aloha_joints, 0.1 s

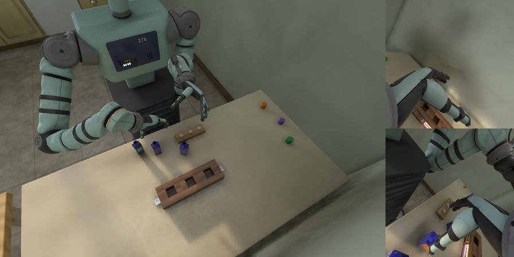R joints 44 38 -34 123 111 -101 10, 345 -55 129, -1 2 -100, -8 100 2, 81, tips 13 -10 103, 20 89 104, 5 90 105. L joints 16 -8 -25 144 133 90 -111, 433 54 286, 66 -74 -12, -73 -67 9, 81, tips 13 10 103, 18 -89 104, 3 -89 105. Torso joints 284. Base. Camera 750 -101 724, -48 26 -83, 46 89 1
[0.272, -0.139, -0.436, 2.513, 2.319, 1.564, -1.935, 1.00, 0.013, 0.010, 0.103, 0.018, -0.089, 0.104, 0.003, -0.089, 0.105, 0.770, 0.670, -0.587, 2.153, 1.940, -1.765, 0.175, 1.00, 0.013, -0.010, 0.103, 0.020, 0.089, 0.104, 0.005, 0.090, 0.105, 0.284, 0.000, 0.000, 0.000]

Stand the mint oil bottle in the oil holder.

[0.271, -0.139, -0.436, 2.514, 2.320, 1.564, -1.935, 1.00, 0.013, 0.010, 0.103, 0.018, -0.089, 0.104, 0.003, -0.089, 0.105, 0.934, 0.782, -0.697, 2.076, 2.299, -1.894, -0.151, 1.00, 0.013, -0.010, 0.103, 0.020, 0.089, 0.104, 0.005, 0.090, 0.105, 0.284, 0.000, 0.000, 0.000]
